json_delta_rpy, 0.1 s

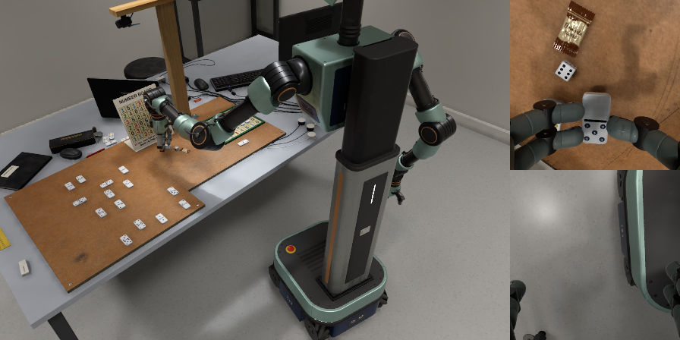R 3 -309 447, 0 0 -100, 9 100 0, 126, tips 0 -75 146, 12 74 147, -12 74 147. L 505 529 789, -2 1 -100, -84 54 2, 18, tips 0 18 129, 12 -17 131, -12 -17 131. Base. Camera -887 825 1793, 68 -35 -64, -48 -88 -3

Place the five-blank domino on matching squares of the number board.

{"left": {"position": {"x": 5.4, "y": -17.0, "z": 0.3}, "rotation": {"roll": 0.1, "pitch": 0.2, "yaw": -7.7}, "grip": 0.02}}
